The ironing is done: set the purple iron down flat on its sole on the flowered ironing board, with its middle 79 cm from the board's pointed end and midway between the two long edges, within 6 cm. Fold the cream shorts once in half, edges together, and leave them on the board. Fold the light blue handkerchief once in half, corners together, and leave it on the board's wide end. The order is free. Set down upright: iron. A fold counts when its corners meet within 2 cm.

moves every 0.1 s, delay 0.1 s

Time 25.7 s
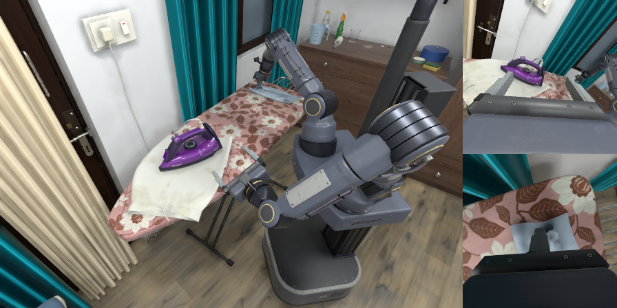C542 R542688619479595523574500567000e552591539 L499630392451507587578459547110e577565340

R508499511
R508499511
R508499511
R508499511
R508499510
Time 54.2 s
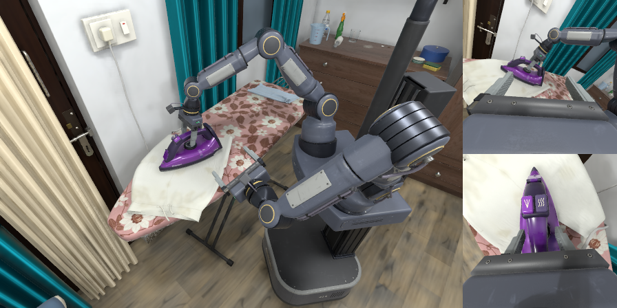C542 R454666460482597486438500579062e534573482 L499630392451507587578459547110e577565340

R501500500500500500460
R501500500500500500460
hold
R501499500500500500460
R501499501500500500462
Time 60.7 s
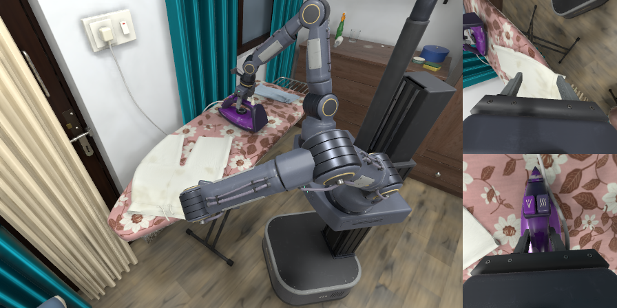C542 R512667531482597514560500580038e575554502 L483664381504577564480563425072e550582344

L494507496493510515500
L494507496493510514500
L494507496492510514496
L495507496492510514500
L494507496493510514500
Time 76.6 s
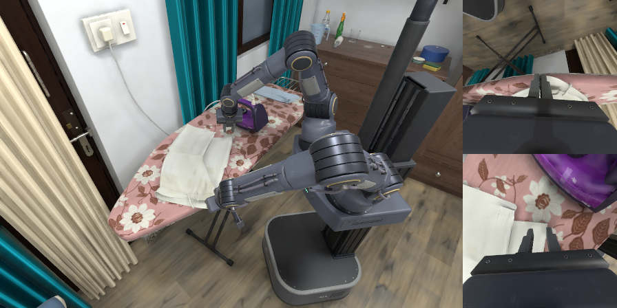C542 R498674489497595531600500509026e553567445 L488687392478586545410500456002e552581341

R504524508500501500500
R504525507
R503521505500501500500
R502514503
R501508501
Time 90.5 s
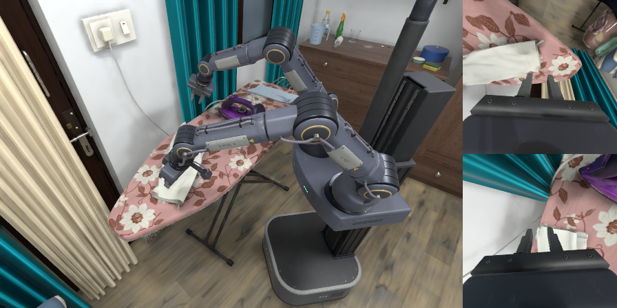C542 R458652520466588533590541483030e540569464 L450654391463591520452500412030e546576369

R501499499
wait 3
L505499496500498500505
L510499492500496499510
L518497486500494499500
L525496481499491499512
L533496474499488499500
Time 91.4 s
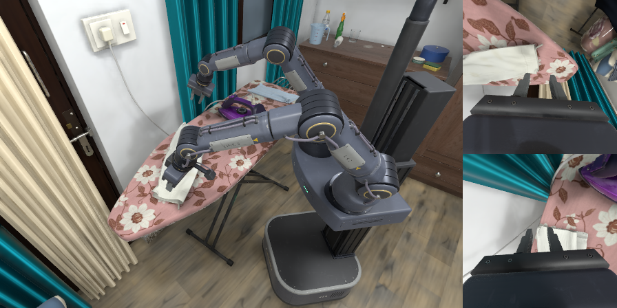C542 R458652519466588533590541483030e540569463 L454654388463591518457501410040e549573368

L537496471500487498505
L540495468500486498500
L541495468500485498505
L541495468499485497500
L541496468499485497504
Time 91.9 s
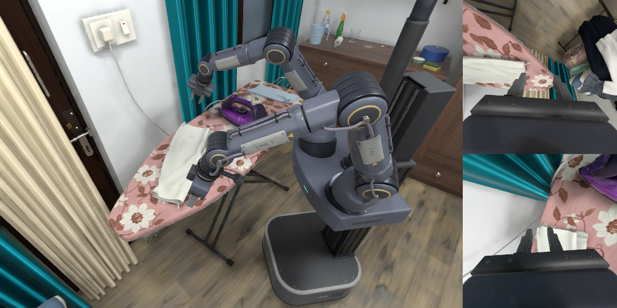C542 R458652519466588533590541483030e540569463 L471652374462592510477501403056e565561364

L541496468500485497500
L540496469500486498500
L536496472499487498500
L530496477499489498500
L521497484500493498500
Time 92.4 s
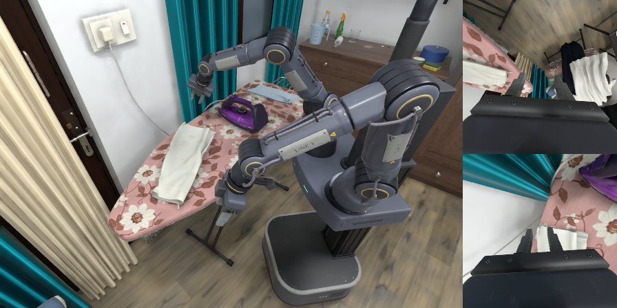C542 R458652519466588533590541483030e540569463 L494650357464593498506501400060e582555361

L513498490500496499500
L507499496
hold
hold
R501499500
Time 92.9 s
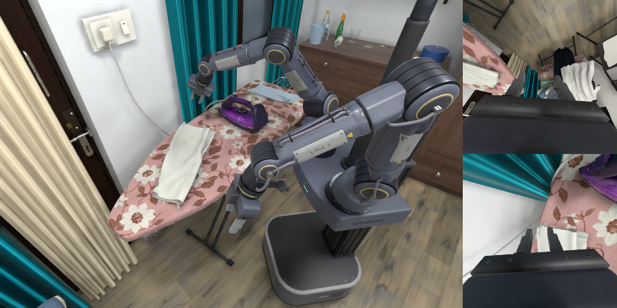C542 R458652519466588533590541483030e540569463 L500649352466594496514500401060e587554359

R501499500500499500497
R500501500500497499500
R499503500501494498500
R498506499502489497497
R497509498502485495494
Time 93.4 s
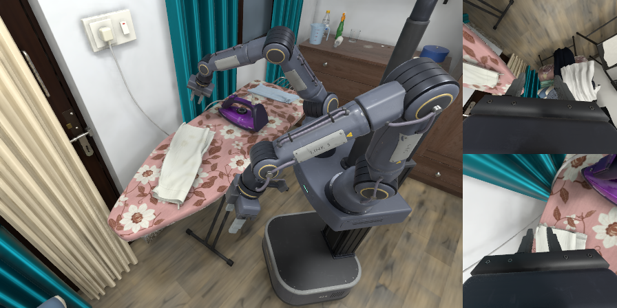C542 R457653519466589531591539490024e540569465 L500649352466594496513500401060e587554359

R497511498502483494500
R497511498502482494497
R497511498502482495500
R496510498502482495497
R496510498502482494500
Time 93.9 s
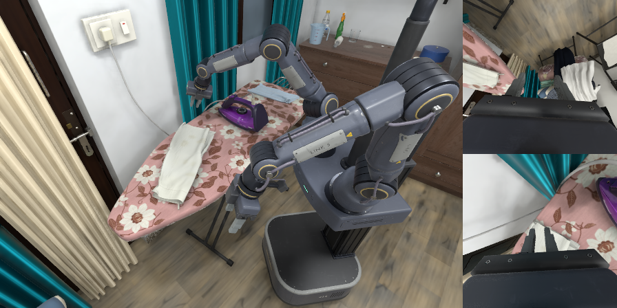C542 R455659518466591524593529521015e538570472 L500649352466594496513500401060e587554359

R497511497502482494496
R497511497502482495500
R497511498503482495500
R497510499503482494500
R497511498502482494497
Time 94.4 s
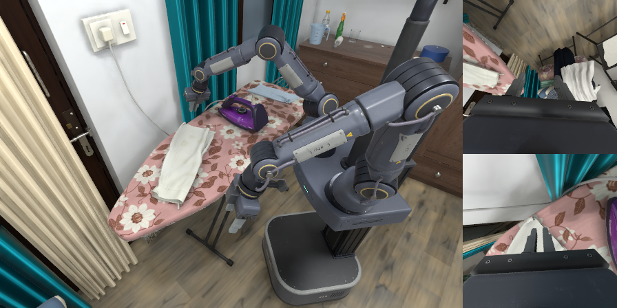C542 R453665517469593518584518552011e535572479 L500649352466594496513500401060e587554359

R497511498502482494500
R497510498502483495500
R497510498502482495500
R498510498502482495494
R497511498503482494500
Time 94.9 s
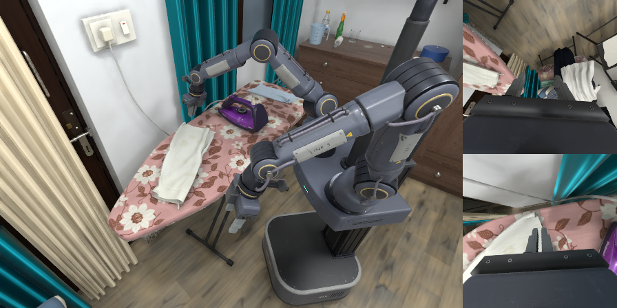C542 R450671516474596512564508577000e531577485 L500649352466594496513500401060e587554359

R497511498503483495500
R496514500502486496500
R495516502501490497500
R492518504
R491518505
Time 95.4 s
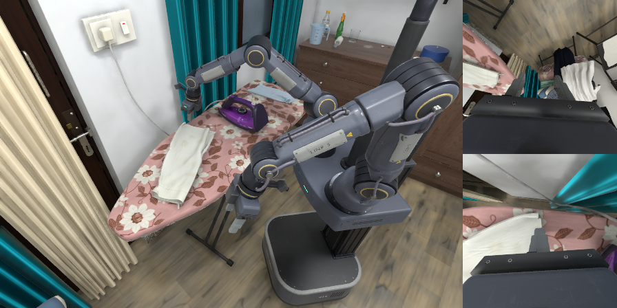C542 R448679516479597509543500591000e526583488 L500649352466594496513500401060e587554359

R490514506500500500500
R490508506
R491506505
R493506504
R495507504
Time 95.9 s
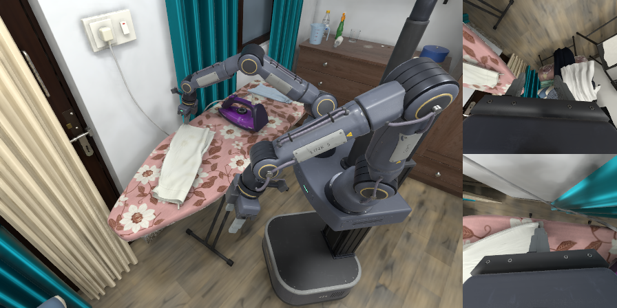C542 R443685519480597509542500591000e521591491 L500649352466594496513500401060e587554359

R497508502
R498506501
R499504501
hold
R501502500
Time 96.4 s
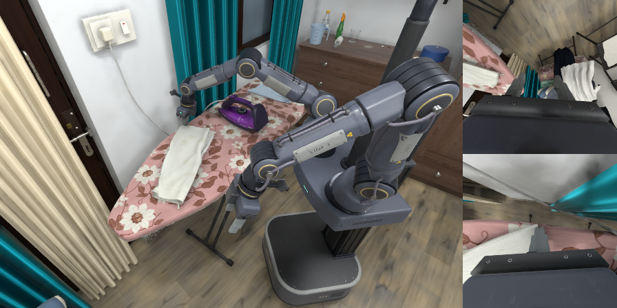C542 R440688520479597509542500591000e519595492 L500649352466594496513500401060e587554359

hold
R501501501
R501495501
R502488500500500500528
R503478499501500501500
R505470498501500503540
R508461495502500505540
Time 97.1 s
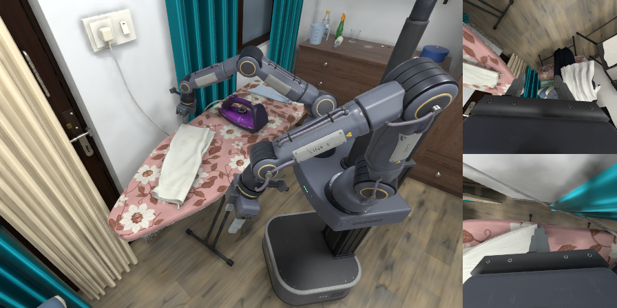C542 R441685520480597509542500591000e520593491 L500650352466594496513500401060e587554359

R512457493503500507540e523464486
R511462492503500507536e522469486
R508474495503500505500 L501500499
R505487498
R502495499
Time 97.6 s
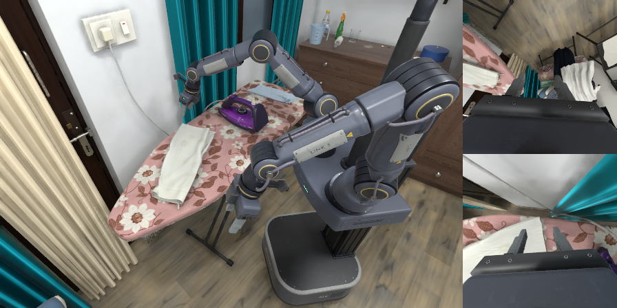C542 R445666517469594514542500591055e531577486 L500650352466594496514500401060e587554359

hold
hold
R503508496500500499467
R505518492499500499460
R507532486499500499460
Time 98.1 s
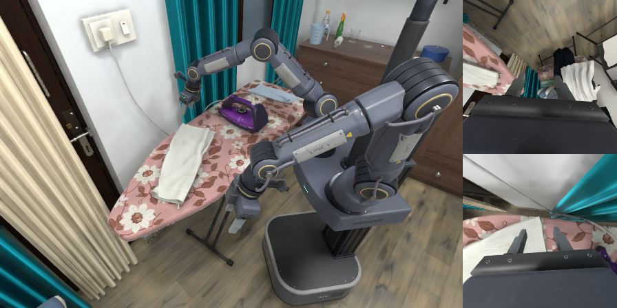C542 R446666517469594515542500591055e531576486 L500650352466594496513500401060e587554359

R508540483499500498460
R507539485499500498460
R505531490
R503522496
R502516498
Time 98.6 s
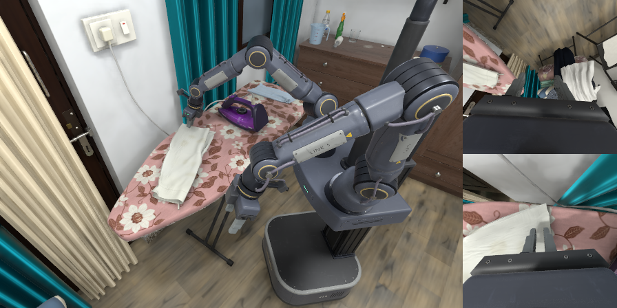C542 R448684510472595513542500591015e526582483 L500650352466594496513500401060e587554359

R502508500
R502504499
R505503498
R509502497
R512502496
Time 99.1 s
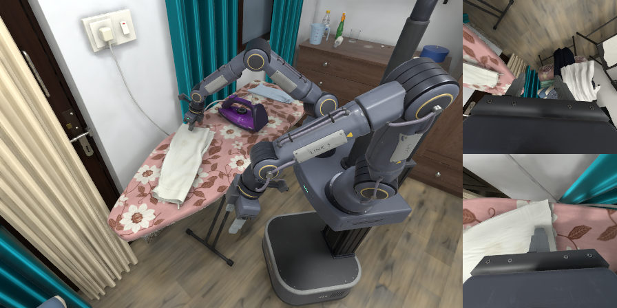C542 R449688509471595513542500591000e525584483 L500650352466594496513500401060e587554359

R513502495
R511502496
R509502497
hold
hold
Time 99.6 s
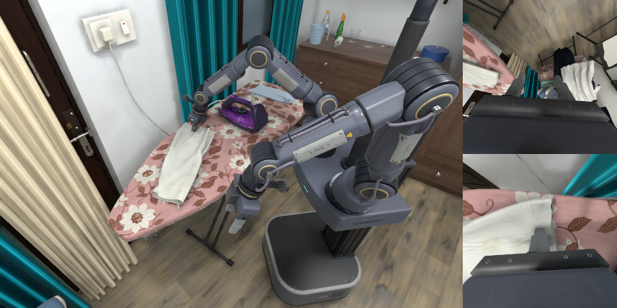C542 R453688507471595513542501591000e527581482 L500650352466594496514500401060e587554359

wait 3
R503500499
R503497500500500499515
R502490501
R499481504500500500539
R494470510500501501500
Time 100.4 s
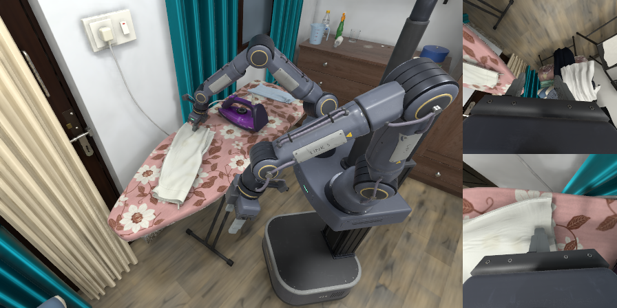C542 R454687507472595513542500591000e528580482 L500650352466594496513500401060e587554359

R490463516501502501540
R487458521501503501527
R487459520501503502500
R489466517
R493477512500501501500
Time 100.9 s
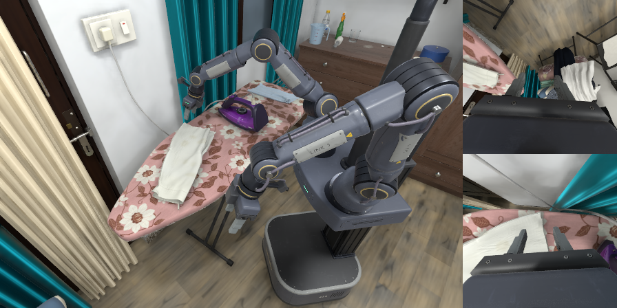C542 R448668515470594515546500589055e532576485 L500650352466594496513500401060e587554359

R497489506
hold
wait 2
R501499500
R502499499500502500500
R503500499500504500500
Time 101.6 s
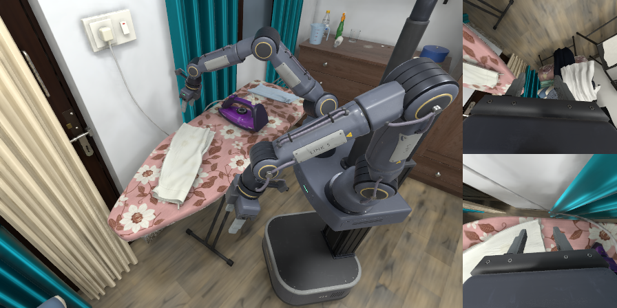C542 R446662519470594516547500588055e532575486 L500650352466594496513500401060e587554359

R505501497500507500496
R507501495500510500500
R509502493499514500494
R510503491499518500500
R511504491499519499500
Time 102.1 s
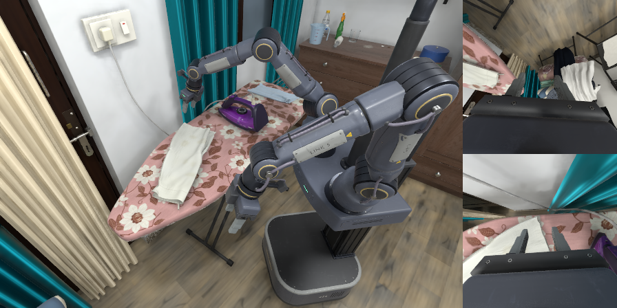C542 R449663517473594519560501580049e532575482 L500650352466594496513500401060e587554359

R512503491499519499500
R512503492499519500496
R512503492499519500500
R512503491499519499500
R512503490499519499500
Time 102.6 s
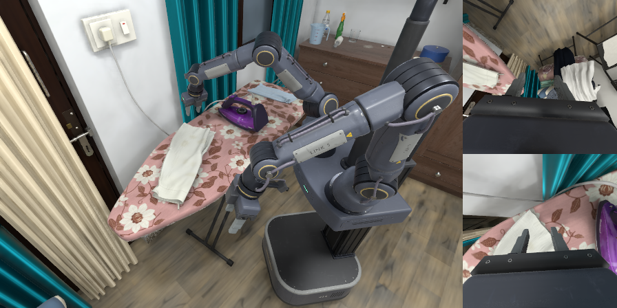C542 R454665512481595526584502555045e532576472 L500650352466594496513500401060e587554359

R512504491499519500496
R512504491499520500500
R512503491499519500500e497508482
R512503490499519499500e497509482
R512504490499519499495e497508486
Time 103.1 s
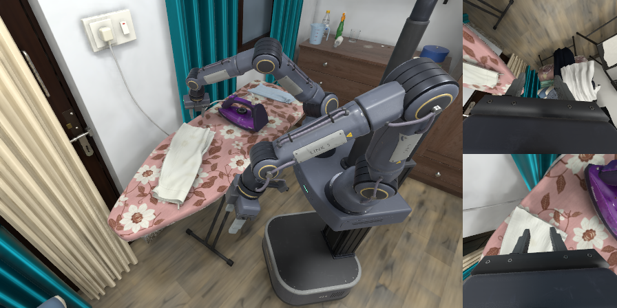C542 R460667507492595529598502521041e531578463 L500650352466594496513500401060e587554359

R512504491499519499500
R512503491499519500500
R512503490499519500500
R512503491499519499500
R510503491499516499500
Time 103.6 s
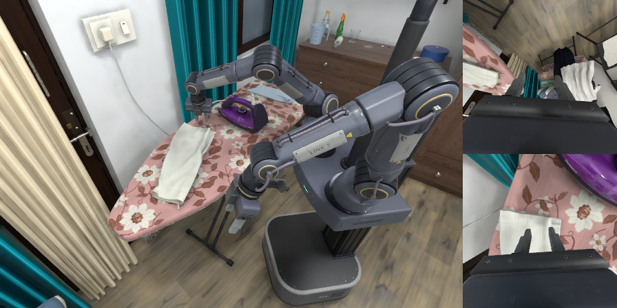C542 R466669502503596528599501486036e530581457 L500650352466594496513500401060e587554359

R508503493500512500500
R506501496500508500500
R504500499500505500500
hold
R501500500
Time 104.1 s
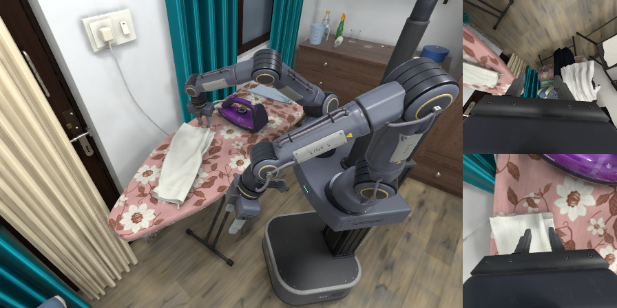C542 R469671499509596526594500466036e530583454 L500650352466594496513500401060e587554359

hold
hold
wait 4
R502503500498498499494
R503508499496496497491
R504515498493492495500
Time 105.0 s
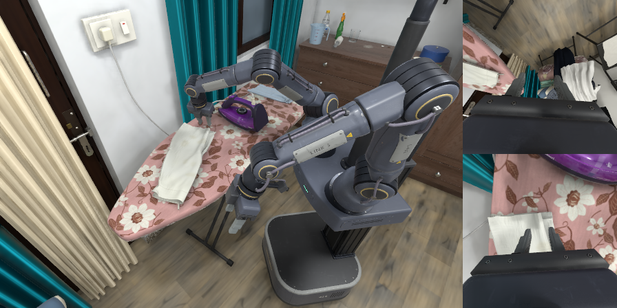C542 R470672498510596525595498468036e530583454 L500650352466594496513500401060e587554359

R505520496492490494500
R505521497493491495500
R504519498494493496500
R502517499
R501515500499499499500
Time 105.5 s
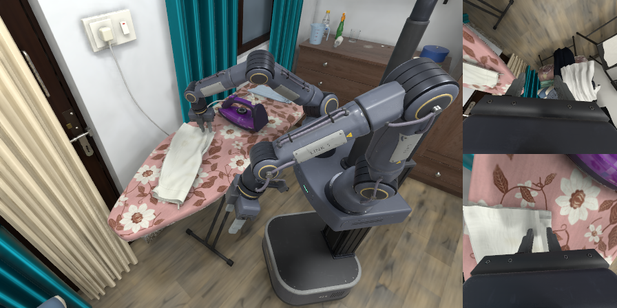C542 R471681497516598516597487482027e525586460 L500650352466594496513500401060e587554359

R501510500
R501506500500500500491
R501503500
R500501500500500500483
R499499500
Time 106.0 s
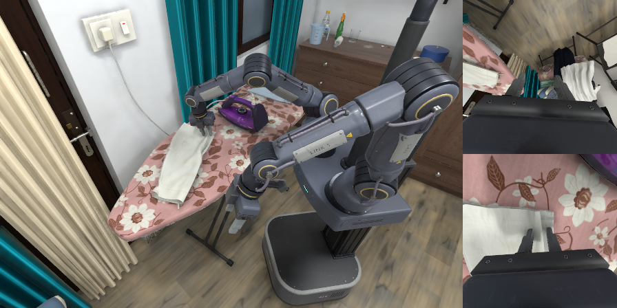C542 R471687497517597515597486483027e523589461 L500650352466594496513500401060e587554359

R498499501500500500482
hold
R499500501
R499500500
R498500500
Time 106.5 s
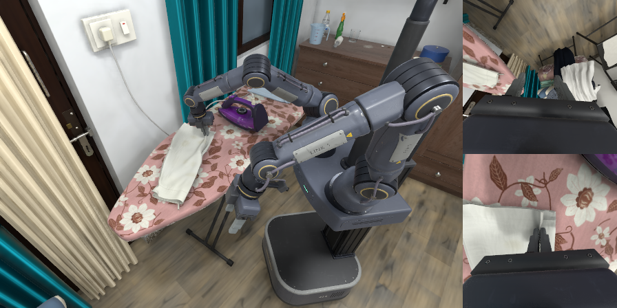C542 R470687497517597515597486483002e523590461 L500650352466594496513500401060e587554359

hold
R499499501
hold
hold
R501500500
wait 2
